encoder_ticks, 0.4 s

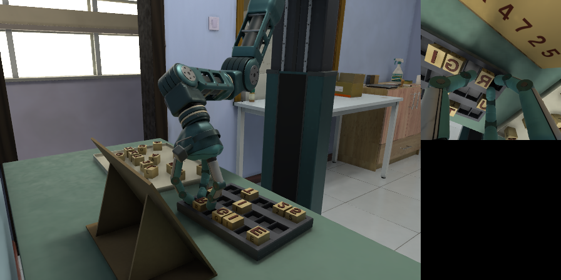R joints -11 30 67 39 -85 105, 546 156 41, 2 1 -100, -8 -100 -1, 31, tips 0 -39 152, 14 8 152, -14 8 152. Torso joints 701. Base. Camera 960 600 332, -69 -68 -27, -70 71 1
1928,2386,2808,2488,1086,3242,31,0,-39,152,14,8,152,-14,8,152,701,0,0,2048

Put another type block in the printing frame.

1930,2385,2837,2487,1064,3258,31,0,-39,152,14,8,152,-14,9,152,701,0,0,2048
